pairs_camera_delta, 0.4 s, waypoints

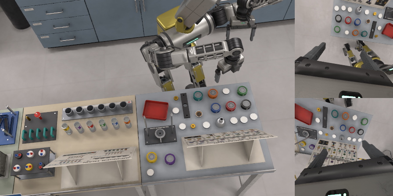R 380 -114 1442, 8 48 88, 86 -48 18, 110. L 474 -305 1564, 8 72 69, -100 5 6, 110. Base. Camera 1625, -8 -48 -88

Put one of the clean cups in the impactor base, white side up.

R: position x=-1 y=-1 z=+0 rotation rx=-0.1 ry=+0.1 rz=+0.0 | L: position x=-1 y=-1 z=+0 rotation rx=-0.1 ry=+0.0 rz=+0.0 | base forward=+20 left=+0 turn_left=-0.3
